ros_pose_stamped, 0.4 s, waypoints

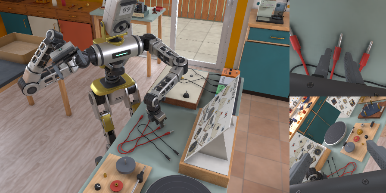R 299 -331 432, 90 5 -43, -15 -89 -43, 110. L 439 49 34, -5 31 -95, 99 13 0, 27. Base. Camera 1273 -551 948, -70 42 -58, 52 85 -1
right_pose: {position: {x: 0.2994, y: -0.3309, z: 0.4322}, orientation: {x: -0.826, y: 0.181, z: -0.514, w: 0.146}}
right_gripper: {position: 0.1100}
left_pose: {position: {x: 0.4389, y: 0.0485, z: 0.0344}, orientation: {x: -0.651, y: -0.743, z: -0.101, w: 0.119}}
left_gripper: {position: 0.0265}
base: {forward: 0.0000, left: 0.0000, turn_left: 0.000}

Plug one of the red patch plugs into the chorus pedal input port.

right_pose: {position: {x: 0.2995, y: -0.3314, z: 0.4320}, orientation: {x: -0.825, y: 0.182, z: -0.514, w: 0.146}}
left_pose: {position: {x: 0.4387, y: 0.0488, z: 0.0161}, orientation: {x: -0.655, y: -0.739, z: -0.102, w: 0.119}}
base: {forward: -0.0004, left: 0.0000, turn_left: 0.000}
